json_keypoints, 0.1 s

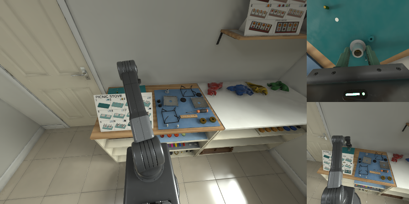R 779 81 78, 0 0 -100, 44 90 0, 39. Base. Head -6 46. Camera -86 -8 759, 69 -8 -72, -11 -99 0
{"arm": {"points": [778.7, 80.6, 197.6, 765.7, 54.3, 77.6, 791.9, 107.2, 77.6]}, "base": [0.0, 0.0, 0.000], "head": [-0.108, 0.802]}

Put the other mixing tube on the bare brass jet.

{"arm": {"points": [778.5, 80.1, 200.6, 765.7, 53.8, 80.6, 791.9, 106.7, 80.7]}}
